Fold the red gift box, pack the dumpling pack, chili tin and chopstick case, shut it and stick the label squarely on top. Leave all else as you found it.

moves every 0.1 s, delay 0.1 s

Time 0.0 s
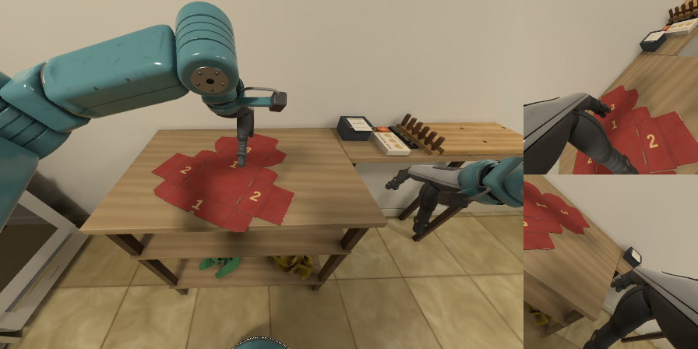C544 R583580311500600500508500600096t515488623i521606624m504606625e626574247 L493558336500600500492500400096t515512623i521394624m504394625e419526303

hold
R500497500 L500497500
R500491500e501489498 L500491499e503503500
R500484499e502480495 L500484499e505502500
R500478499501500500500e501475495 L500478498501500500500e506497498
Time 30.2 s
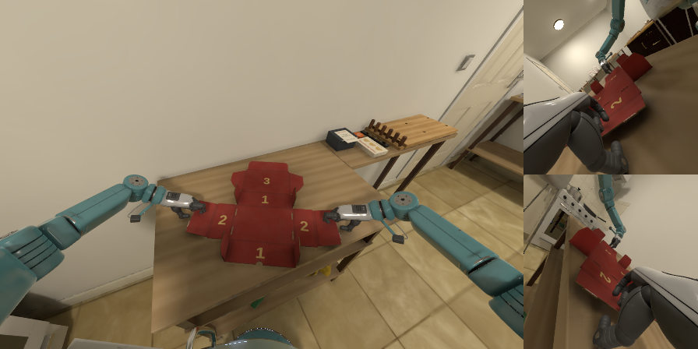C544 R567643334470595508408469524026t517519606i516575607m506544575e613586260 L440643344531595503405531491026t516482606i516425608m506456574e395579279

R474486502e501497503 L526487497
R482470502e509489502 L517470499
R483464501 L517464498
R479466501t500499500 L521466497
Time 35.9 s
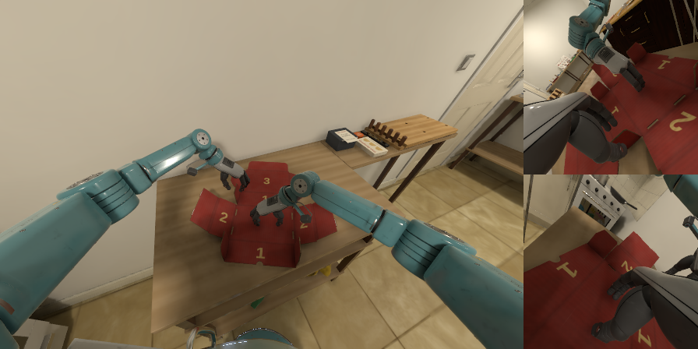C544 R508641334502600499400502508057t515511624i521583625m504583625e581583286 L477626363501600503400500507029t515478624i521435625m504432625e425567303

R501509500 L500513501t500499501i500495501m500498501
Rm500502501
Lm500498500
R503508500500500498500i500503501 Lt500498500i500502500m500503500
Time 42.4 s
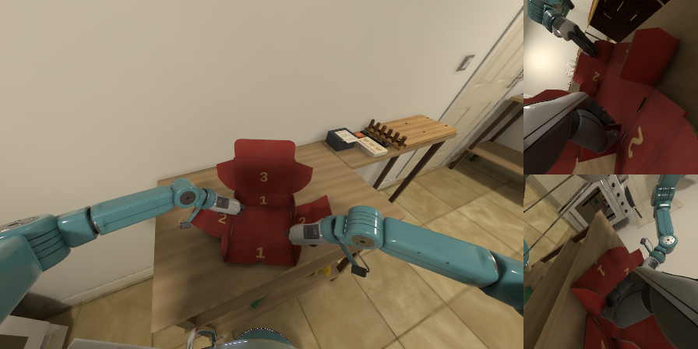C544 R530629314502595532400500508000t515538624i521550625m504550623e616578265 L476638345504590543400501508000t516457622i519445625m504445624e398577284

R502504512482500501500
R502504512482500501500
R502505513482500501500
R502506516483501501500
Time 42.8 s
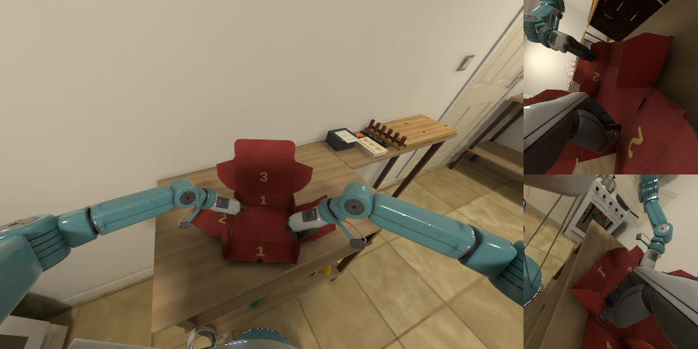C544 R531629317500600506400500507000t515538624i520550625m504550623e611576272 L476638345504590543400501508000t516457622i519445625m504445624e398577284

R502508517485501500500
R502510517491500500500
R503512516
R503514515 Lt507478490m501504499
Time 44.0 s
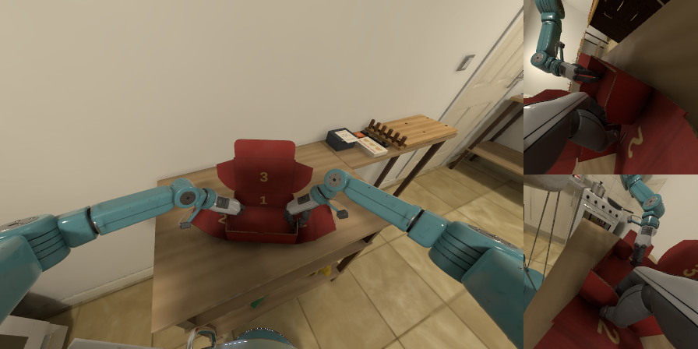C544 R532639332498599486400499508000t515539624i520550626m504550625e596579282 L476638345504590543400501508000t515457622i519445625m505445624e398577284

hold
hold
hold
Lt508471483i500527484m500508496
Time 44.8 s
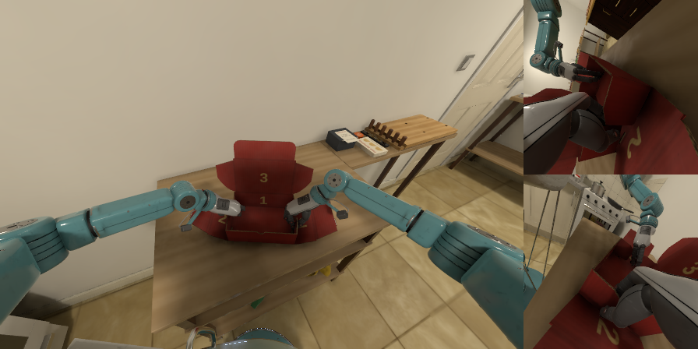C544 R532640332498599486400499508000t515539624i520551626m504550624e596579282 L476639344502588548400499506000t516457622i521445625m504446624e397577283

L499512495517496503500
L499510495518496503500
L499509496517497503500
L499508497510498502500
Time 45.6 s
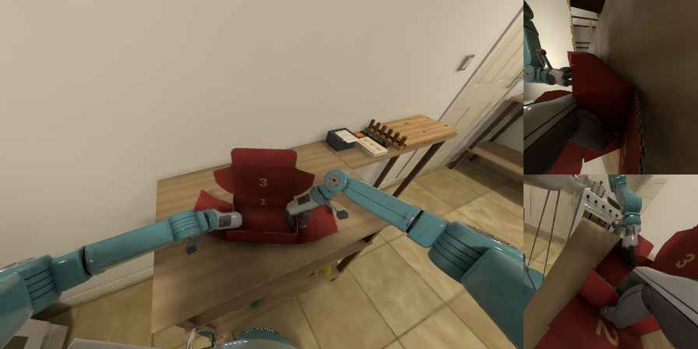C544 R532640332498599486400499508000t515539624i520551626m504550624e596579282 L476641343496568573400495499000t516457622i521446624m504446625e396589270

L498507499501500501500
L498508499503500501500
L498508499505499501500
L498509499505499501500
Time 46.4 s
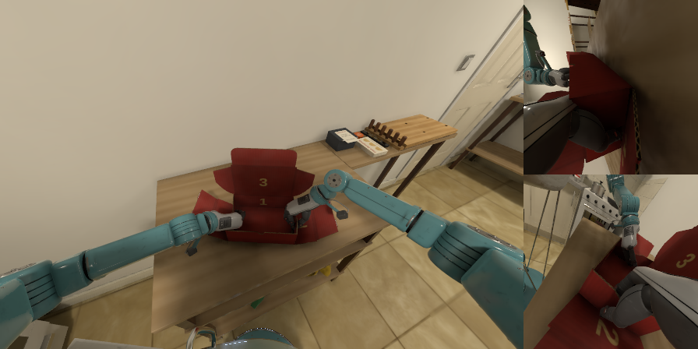C544 R532640332498599486400499508000t515539624i520551626m504550624e596579282 L476641343495565576400495498000t516457622i521446624m504446625e397590268

Rt501527487
Rt500514495i500490496m500496498
Rt501500500i500501500m500501500
Rt500499500
Rt500498500i499501500m500502500
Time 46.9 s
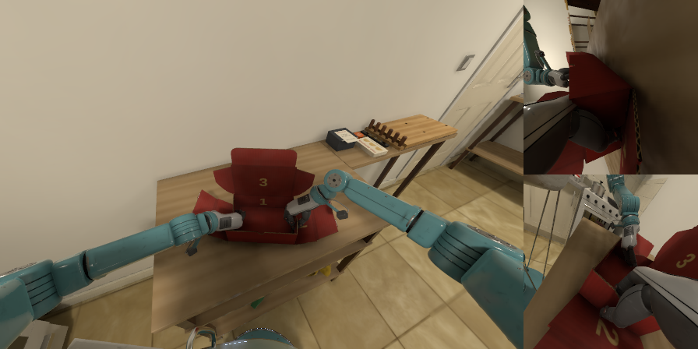C544 R532640332498599486400499508000t515538624i522552626m504551625e596579282 L476641343495565576400495498000t515457622i521445624m503446625e397590268

Rt500498500i499501500m500502500
Rt500496500i500503500m500503500
Rt500490500i500513499m500510500
Rt500488500i500515498m500510500
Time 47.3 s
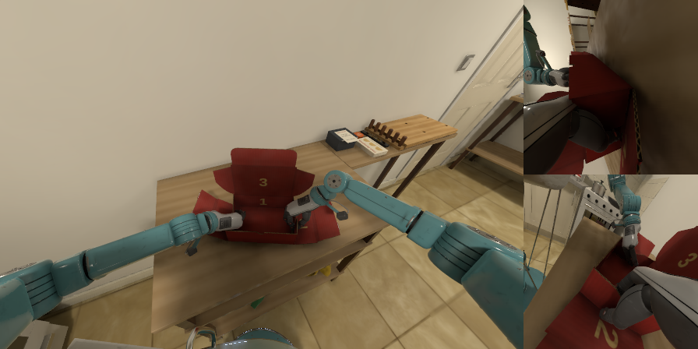C544 R532640331499599486400500508002t515537624i520554626m504554625e596579282 L476641343495565576400495498000t515457622i521445624m503446625e397590268

Rt500487501i500509499m500508501
Rt500489501i501502500
R500493499t500485501i501503501m500507501
R499479497502499500500t500480500i500509501m500512500e511489501
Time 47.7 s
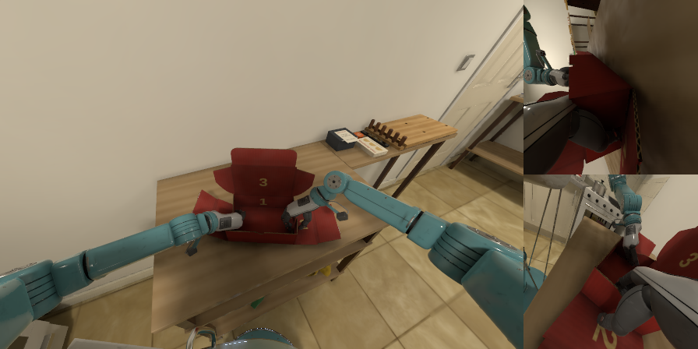C544 R532641331499599486400500508023t515527624i521566625m504563625e596579282 L476641343495565576400495498000t515457622i521445624m503446625e397590268

R499465497505498500500t500487500
R500458497507498500500t500499500
R511458501510498499500t500507501
R525461507514499499500t500508500
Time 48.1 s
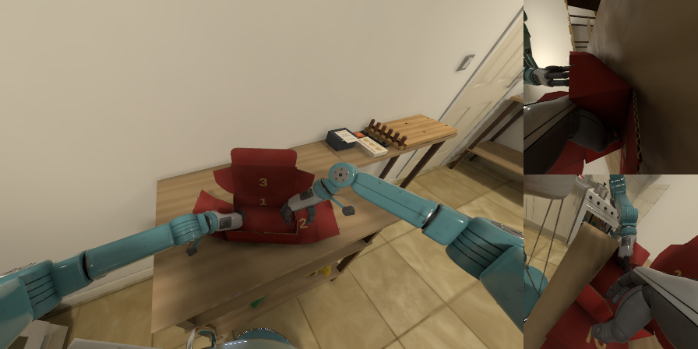C544 R532628330499600493400500506049t515511624i521574626m504575625e602574281 L476641343495565576400495498000t515457622i521445624m503446625e397590268

R538468510515500499500
R546475512514500500500t500502500
R550484511513500503500
R553492508512501506500
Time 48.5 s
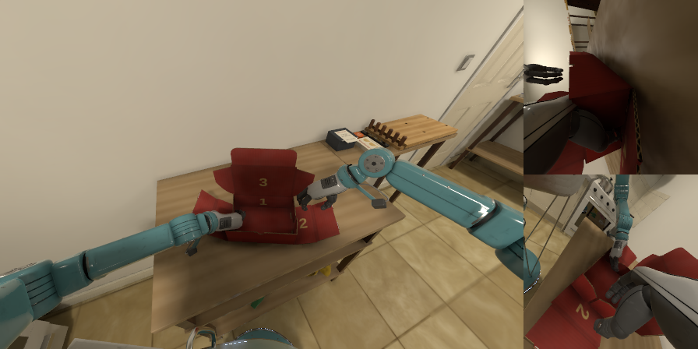C544 R547613335501599514400500505042t515518624i521575626m504575625e615567274 L476641343495565576400495498000t515457622i521445624m503446625e397590268

R556501506511501510500e526497465
R556508505510501513500
R546522503508501514500
R530539502506501515500
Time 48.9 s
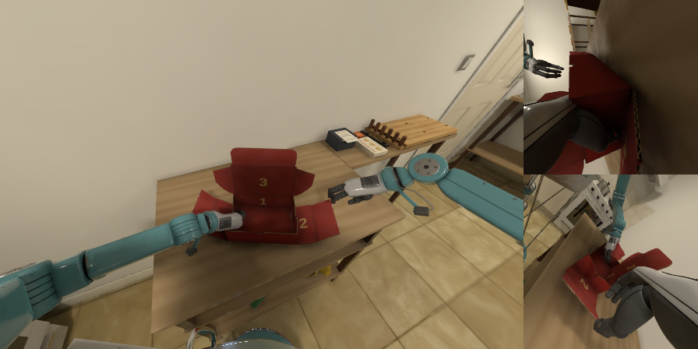C544 R570612338487594530401485505042t515518625i521575626m504575625e625566260 L476641343495565576400495498000t515457622i521445624m503446625e397590268

R516551502503500515500 Lt507466479i499526486
R508556501502500514500
R503542500501500510500
R500520500
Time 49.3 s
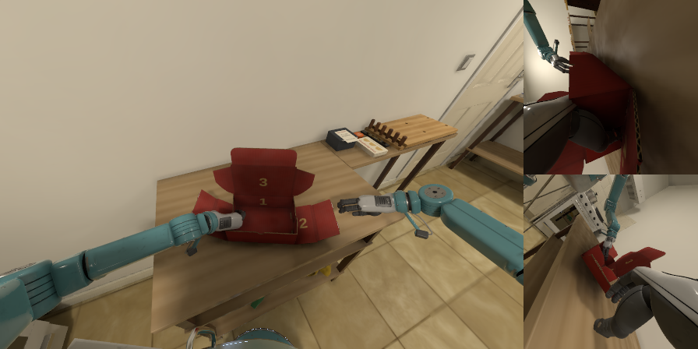C544 R578632339466587536407462504042t515518625i521575626m504575625e620579257 L476641343495565576400495498000t515457622i520445625m503446625e397590268

hold
hold
R498499500500500500500
R484495501500500506500
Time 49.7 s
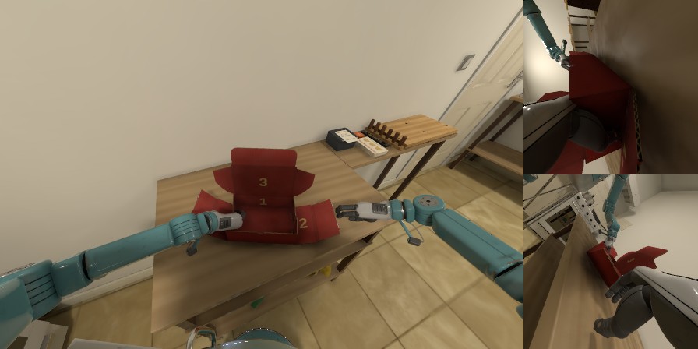C544 R578637339463586536409459504042t515518625i521575626m504575625e618582258 L476641343495565576400495498000t515457622i520445625m503446625e397590268

R469491502501500512500e493508501
R463486503501500515500e492509501
R463483503501500516500
R463483502501500515500
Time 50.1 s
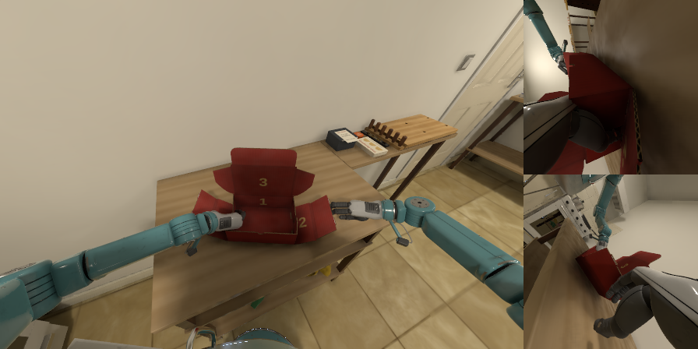C544 R567633339451579537416446504042t515518625i521575626m504575625e615584258 L476641343495565576400495498000t515457622i520445625m503446625e397590268

R462484502501500514500
R461487502501500513500
R459491502501500512500
R458494502502501508500
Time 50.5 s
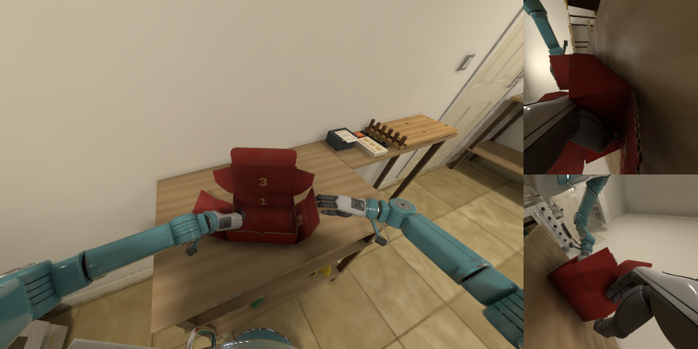C544 R550625340436567537429430503041t515518625i521575626m504575625e610590258 L476640343495565576400495498000t515457622i520445625m503446625e397590268

R459498502502503502500i501499500
R467502502503504493500t500502500m500499500
R477505501503504486500t500503500i501499500m500497500
R485507499503503482500t500505499i500498499m500498499 Lm501510494
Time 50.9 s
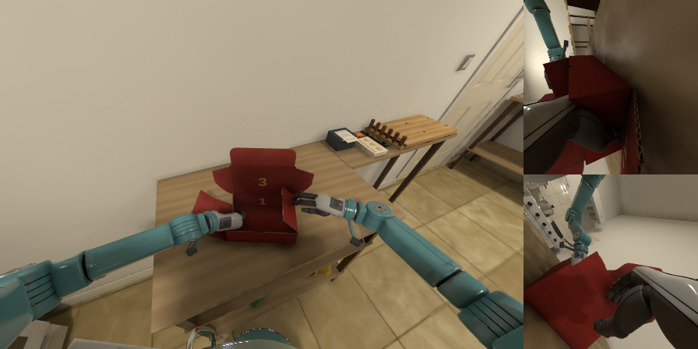C544 R534624341435564542431428504040t515518625i521571625m504575625e604595258 L476641343495565576400495498000t515457622i520445625m503446624e397590268

R490509499504503481500t501511498i500494499m500496499
R493508500505504481500t500501500i500501500m500499500
R495508500505504481500
R496508500505503481500t499495501i501504501
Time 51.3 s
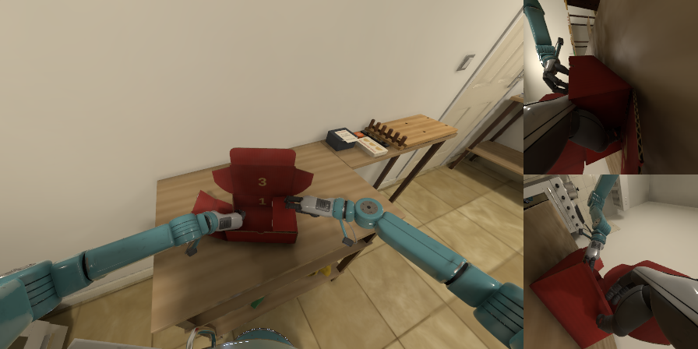C544 R530627341456575549415448504029t516526623i521569625m504571624e609589260 L476641343495565576400495498000t515457622i520445625m503446624e397590268

R496508499505503482500
R496507499505502484500i501501500e504477518
R496507499505501485500e497496507
R496508500506501485500i500499500
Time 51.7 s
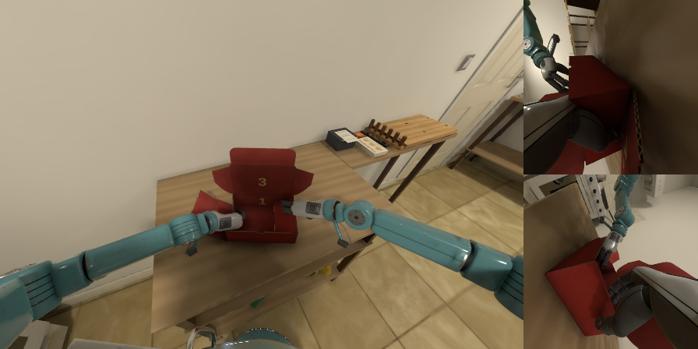C544 R529630341479579557404471504036t515522624i521574626m504572625e613579268 L476641343495565576400495498000t515457622i520445625m503446624e397590268

R497509502506502484500
R499511505506502484500i500497500
R500515506505502486500
R500518505502502490500t500503500i500498500
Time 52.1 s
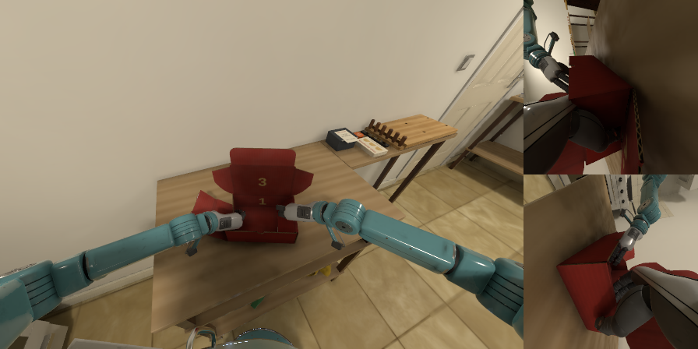C544 R528633341497577564400492504037t515521624i521574626m504572625e608584267 L476641343495565576400495498000t515457622i520445625m503446624e397590268

R500519503496503493500t500507499i500496499m500498500
R501515502493502497500i500496499
R502508501495499500500t501507499i500495499m500497500
R504503500497498502500t501505499i500495499
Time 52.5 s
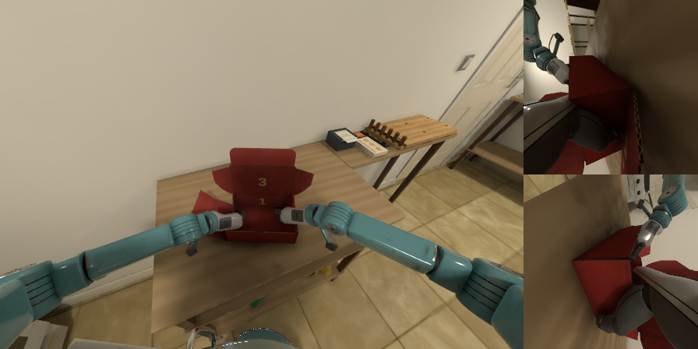C544 R528640343507578562400503507030t515526624i521572625m504571625e604587269 L476641343495565576400495498000t515457622i520445625m503446624e397590268

R504500500499498504500t500505499i500494499m500497499
R504500500500497504500t500505499i500493499m500497499 L497507500
R505500501500496504500t500506499i500491499m500496499 L497503500
R506500501500496504500t500507498 L497500500
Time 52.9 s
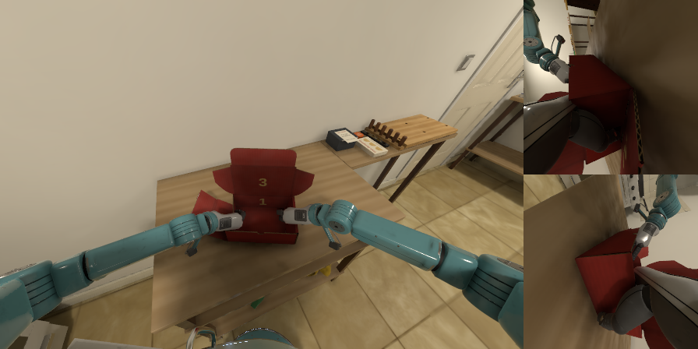C544 R529640342500580560400498503024t516530623i521571625m504569625e607584270 L476641343495565576400494498000t515457622i520445625m503446624e396590268

R507500500501497504500i500489498m500496499
R507500500501497505500t500507498i499488497 L499501501
R506501501500497505500t500507498i499487497m500494498 L499502501
R505501501500497504500t500508498i499486496
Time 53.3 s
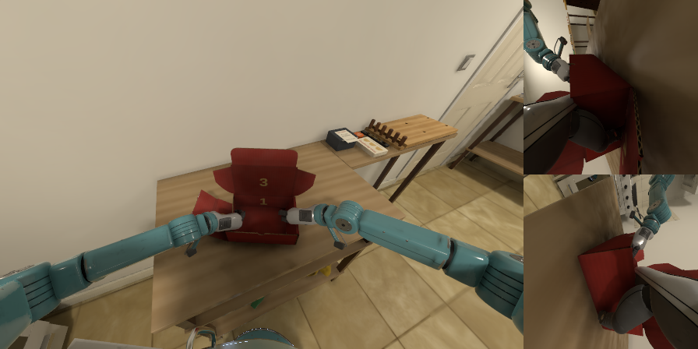C544 R531640342492579560400491498023t516532623i521571625m504569625e609581270 L476640342495564577400494498000t515457622i520445625m503446625e397591267

R505500501500496504500t500508498
R505500501501497504500t500509498i500485496m501494498
R504500501501499502500t500511497i500485496m501493498
R503501501t500512497i500484496
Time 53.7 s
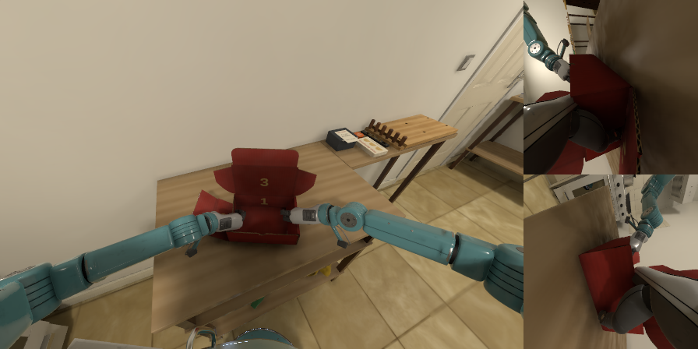C544 R531640342485579560401485494022t516532623i521570625m504568625e611578271 L476640342495564577400494498000t515457622i520445625m503445625e397591267

Rt500513496m500492497
Rt500514496i499483495
hold
Rt500516495i499481495m500491497
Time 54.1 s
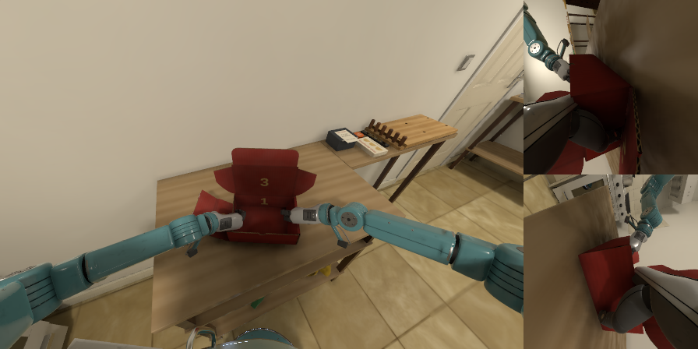C544 R531640342485579559401485494021t516533623i521570625m504568625e611578271 L476640342494564577400494497000t515457622i520446625m503445625e397591267

R503501500501499501500
R503500500501498502500t501517494i500480494m500490497
Rt501519493
Ri499479493m500490496
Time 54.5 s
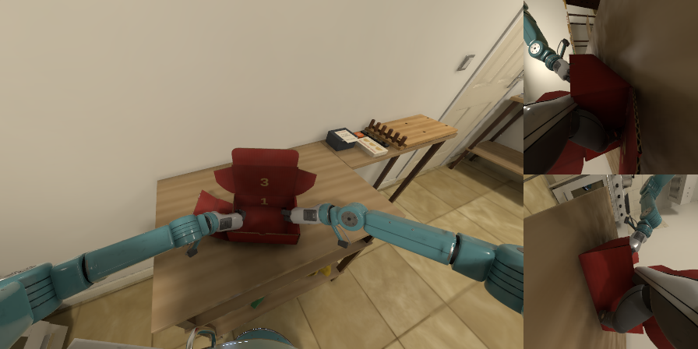C544 R531640342483579559401484493020t516533623i521569626m504567625e611578271 L476640342494564577400494498000t515457622i520446625m503445625e397591267

Rt501522492i499479493m500489496
Rt501523492i499478493
Rt501524491i499478492m501489496
Rt501525490i498478492m501489496
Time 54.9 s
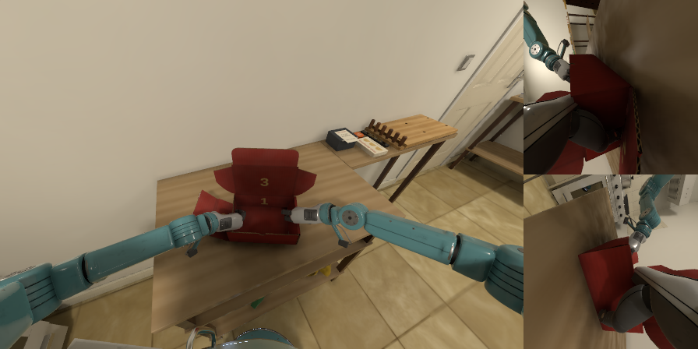C544 R532640342483579559402484493016t516534623i522566625m504565625e611578271 L476640342494564577400494498000t515457622i520446625m503445625e397591267

hold
Rt501526488i499478491m500489495
Rt502528488i499477491m500488495
Rt502529487i499476490m500488495
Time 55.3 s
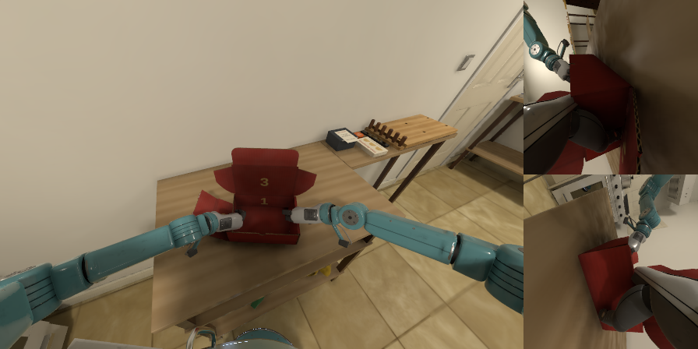C544 R532639342483579559401484493014t516535623i521564625m504563625e611578271 L476640342494564577400494498000t515457622i520446625m503445625e397591267

Rt502530486m501488495
hold
Rt502531485i497478490m500489495
Rt502532484
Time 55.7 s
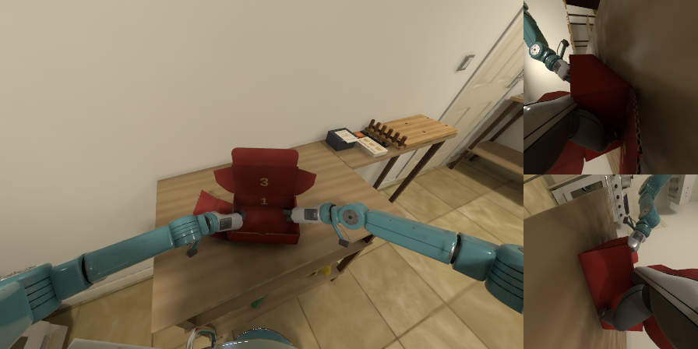C544 R532639342483579558401484494010t517536623i523561625m505561624e611578271 L476640342494564577400494498000t515457622i520446625m503445625e397591267

Rt502534483i496476489m500487495
Rt502535482i497476489
hold
Rt503536481i497479490m500489495
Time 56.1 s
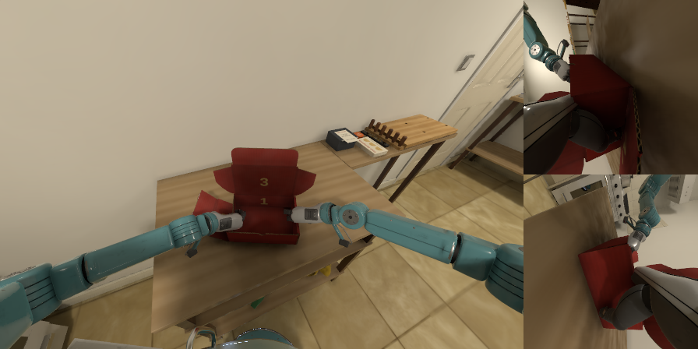C544 R532639342484580558401484494003t516538623i522556623m505557623e611578271 L476640342494564577400494498000t515457622i520446625m503446624e397591267

Rt503529486i500483492m500491496
Rt501512496i501493498m500497499
Rt500499500i500500499m501500500
Rt500499500i501501500m501501500
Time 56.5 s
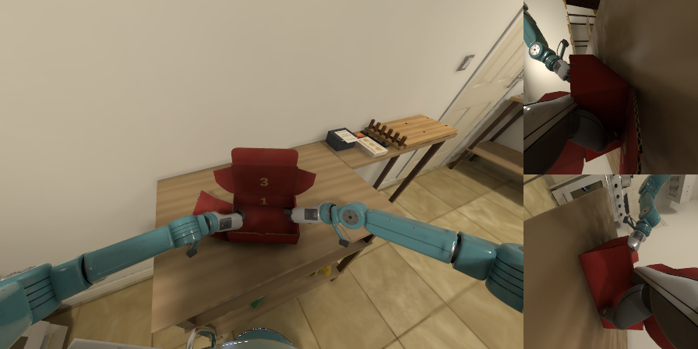C544 R532639342484580558401485494004t516537623i520557624m504557624e611577271 L476640342494564577400494498000t515457622i520446625m503446624e397591267

Rt500498499i500502499m500502499
Rt499499499i500502500m500503499
Rt499494500i500505500m500506500 Lt507466480i499526485m502511495
Rt499491501i500509501m500508501
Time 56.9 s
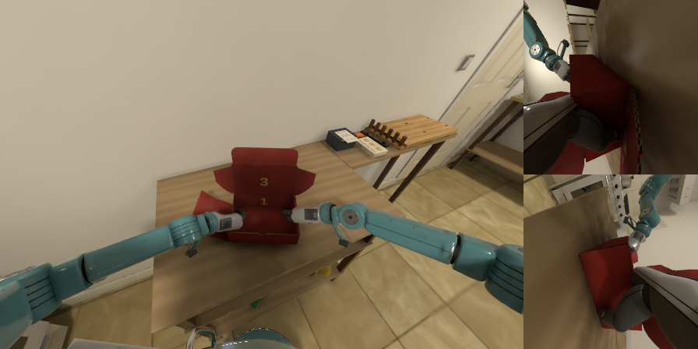C544 R532639342483579559401484493010t516534623i521559624m505560623e611578271 L476640342494564577400494498000t515457622i520446625m503446625e397591267

Rt499491501
Rt500495501i500505501m499504501
hold
R498503499501502497500
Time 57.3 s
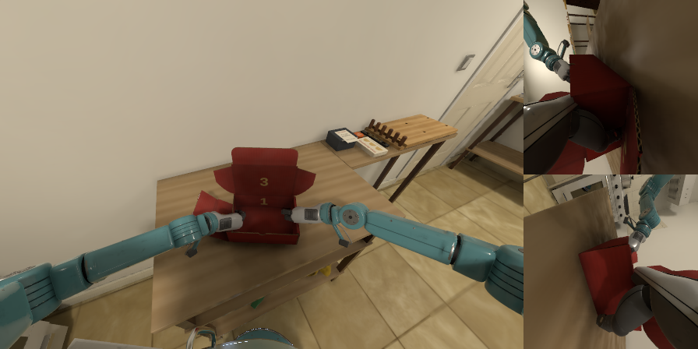C544 R532639342483579559402484493027t515526624i521568625m504567625e611578271 L476640342494564577400494498000t516457623i521446624m504446625e397591267

R495503498501504494500
R493503498501504493500
R492504499501506490500
R492503502502509488500
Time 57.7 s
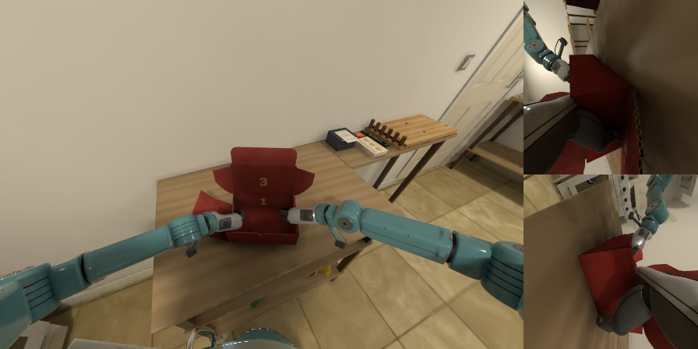C544 R531640342494580560400493499027t515525624i521568625m504568625e610578272 L476640342495564577400494498000t516457623i521446624m504446625e396591267

R494501503502509490500
Ri501501501
Ri501502501
Ri501502501
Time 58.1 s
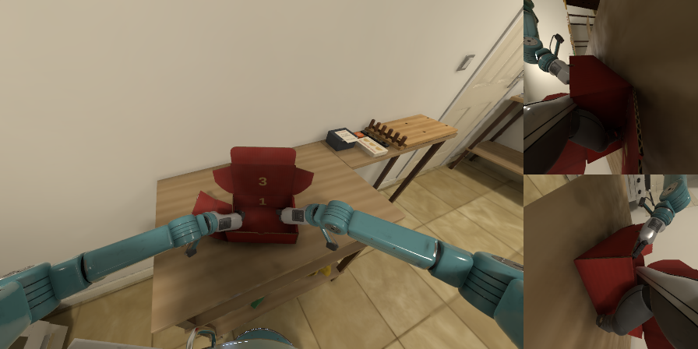C544 R529640342508579561400504508027t515525624i521567625m504568625e605585271 L476640342495564577400494498000t516457623i521446624m504446625e396591267

R500501501i500496500m500496500
hold
Ri500495500m500496500
Ri500495500m500496500
Ri500495500m500496500
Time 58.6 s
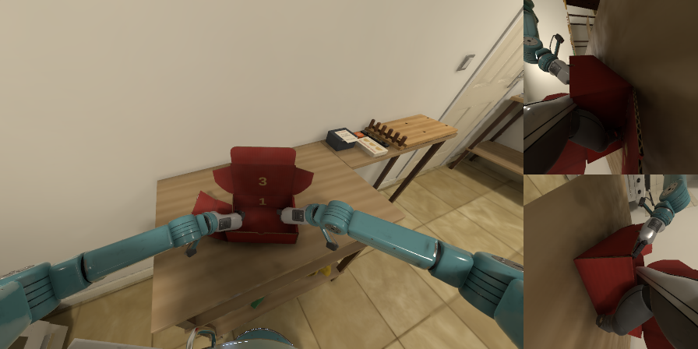C544 R529640343508579561400504508024t515525624i521565625m504564625e605585271 L476640342495564577400494498000t516457623i521446624m504446625e396591267

Ri500494500m500496500
Ri500494500m500496500
Ri500494499m500496500
Ri500493499m500496500
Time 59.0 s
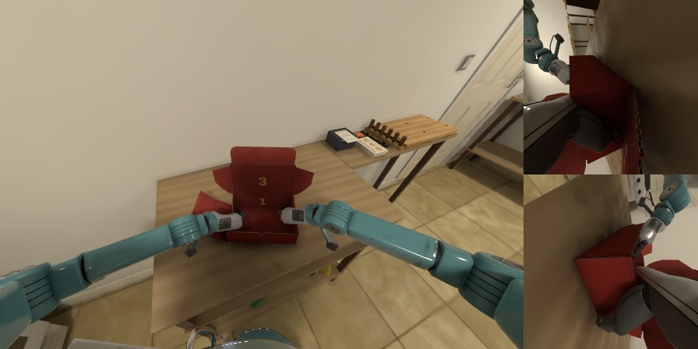C544 R529640343508579561400504508019t515525624i521560626m504559625e605585271 L476640342495564577400494498000t516457623i521446624m504446625e396591267

Ri500494499m500496500
Ri500495500m500496500
Ri500496500m500495500
Rt500502500i501500500m500501500
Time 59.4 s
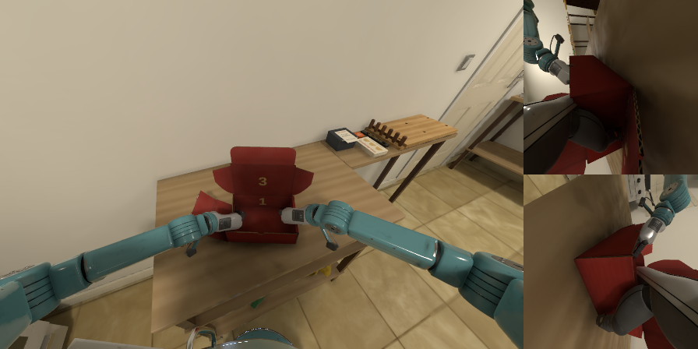C544 R529640343508579561400504508013t515526624i521553625m504555625e605585271 L476640342495564577400494498000t516457623i521446624m504446625e396591267

Rt501519495i499490495m501496497
Rt503534487i498481489m501492494
Rt505539481i498474485m501488493
R501500500500498502500t504530487i498479489m500491496
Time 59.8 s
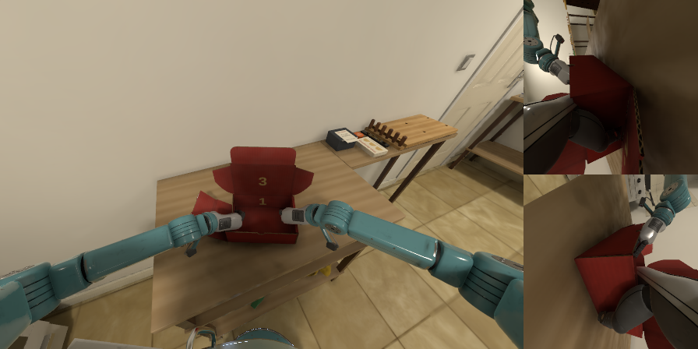C544 R529641343508579561400504508004t515532623i521551624m505552623e605585271 L476640342495564577400494498000t516457623i521446624m504446625e396591267

R504499499499495506500t503528489i498481490
R506499498499494508500t503526490i498481491m500492497
R507499499499493509500t503525490
R506500498499492509500t503528488i498477488m501490495
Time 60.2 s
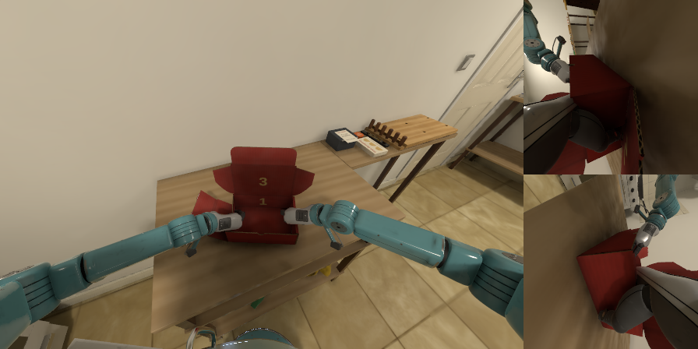C544 R530640342498580561400497502003t515533623i521552625m504552624e608581271 L476640342495564577400494498000t516457623i521446624m504446625e396591267

R506500500500494508500t504531485i498474485m500488493
R506500502501497505500t504535482i497472483m500486492
Re502496500
R502501500501499501500
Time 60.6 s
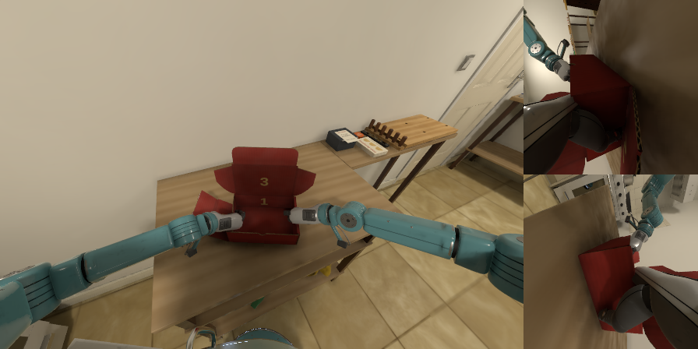C544 R531640342485579559401486494003t516534623i521551625m505552625e611574274 L476640342495564577400494498000t516458623i521446624m504446625e397591267

R501501499m503487492
Lt507466479i498525486m501511493
hold
hold
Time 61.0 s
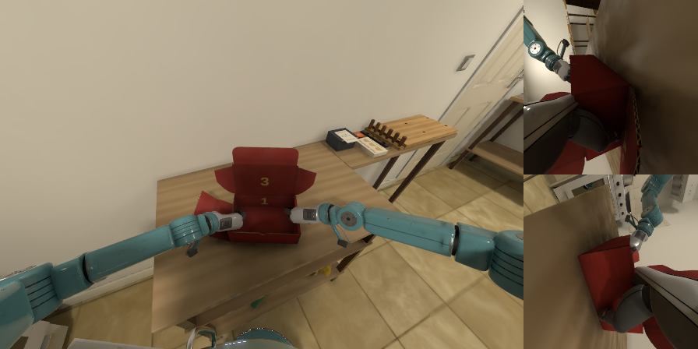C544 R532640343486579559401486495003t515534623i521551625m503552625e611573275 L476640342494564577400494497000t516458623i521446624m504446625e397591267

R501501498502500500500t503528488i498478488m502489494e502503497
R501501497503501498500t502521492i498483491m501492495e503504496
R500500497504502496500t502516495i499486493m501493496
R499500497505503495500t501511497i499488495m499494497
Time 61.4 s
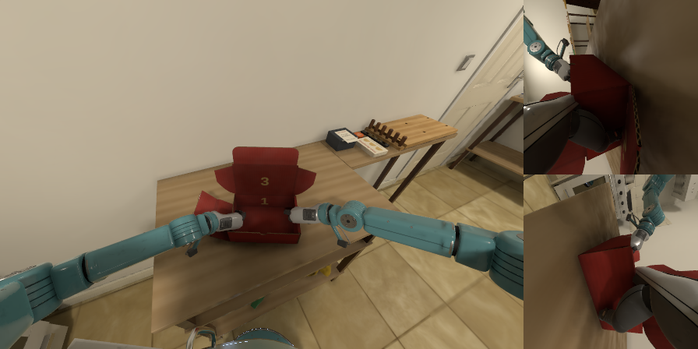C544 R532640342488579560401488496003t516534623i521552625m505553625e611573274 L476639342494564577400494497000t516458623i522446624m505446625e397591267

R500500499506505494500t500509498i497489496 Lt507466479m499512493
R500501500508507492500t498509498i495491496
R500501500510508490500t499508498m501495498
R500501501512509490500t500507498 Lm502510494
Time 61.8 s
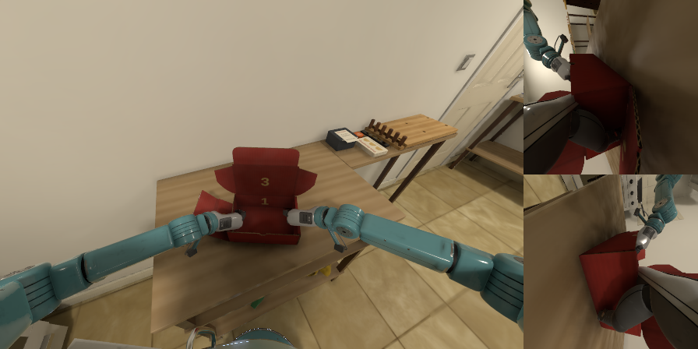C544 R532639342499575566400497502005t516532624i521552625m504553625e609583268 L476639342495564577400494498000t516458623i522446624m503446624e397591267

R500502501512509491500i500491496
R501504501510507493500t499506498i500492497m500496497
R502506501507504496500i500492497
R501509502t499504499m500494497 Lm500512494
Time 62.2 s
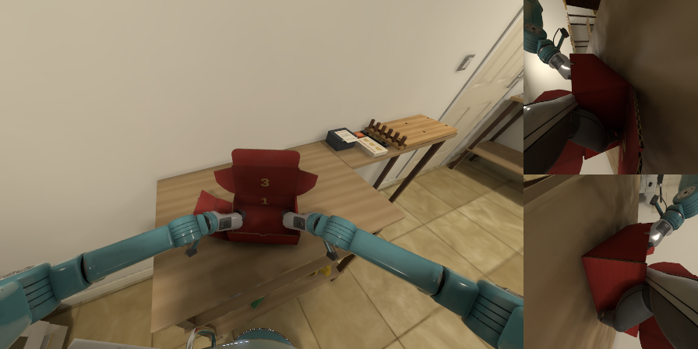C544 R532639342514565575401507513005t516533624i521553625m505554626e604593261 L476639343495563577400494498000t516458623i522446624m505445624e396591267

R501511502i499491497m500494497
R501511501t500506498i499492497m500496499
Lt508466479m501511495
L497504502501500500500
